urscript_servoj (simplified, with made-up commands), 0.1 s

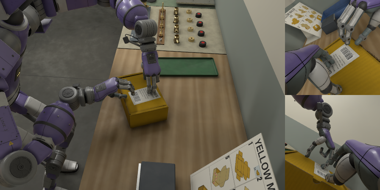R joints 65 49 -73 136 -38 -58 84, 482 -38 113, 72 29 -63, 59 22 78, 25, tips 15 25 124, 21 65 125, 4 65 125, -13 66 121. L joints 123 34 -99 89 103 -49 -21, 557 37 96, -2 5 -100, -34 94 5, 61, tips 15 -10 124, 23 -87 125, 6 -84 125, -10 -40 66. Torso joints 369. Base. Camera 590 -738 813, -5 70 -71, 100 8 1
right: servoj([1.1388, 0.8622, -1.2787, 2.3681, -0.6701, -1.0105, 1.4705])
right: rq_move(188)
right: set_thumb([0.015, 0.025, 0.124])
right: set_index([0.021, 0.065, 0.125])
right: set_middle([0.004, 0.065, 0.125])
right: set_ring([-0.013, 0.066, 0.121])
left: servoj([2.1421, 0.6015, -1.7347, 1.5537, 1.8049, -0.8603, -0.3609])
left: rq_move(93)
left: set_thumb([0.015, -0.010, 0.124])
left: set_index([0.023, -0.087, 0.125])
left: set_middle([0.006, -0.084, 0.125])
left: set_ring([-0.010, -0.040, 0.066])
set_torso([0.369])
set_base([0.000, 0.000, 0.0000])

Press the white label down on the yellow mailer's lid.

right: servoj([1.2132, 0.8906, -1.2771, 2.4258, -0.4465, -1.0492, 1.3668])
right: rq_move(195)
right: set_thumb([0.015, 0.027, 0.124])
right: set_index([0.021, 0.066, 0.125])
right: set_ring([-0.013, 0.065, 0.121])
left: servoj([2.1358, 0.5912, -1.7470, 1.5408, 1.8006, -0.8707, -0.3610])
left: rq_move(90)
left: set_thumb([0.015, -0.009, 0.124])
left: set_index([0.024, -0.088, 0.125])
left: set_middle([0.006, -0.085, 0.127])
left: set_ring([-0.010, -0.041, 0.066])
set_base([0.000, 0.000, 0.0002])
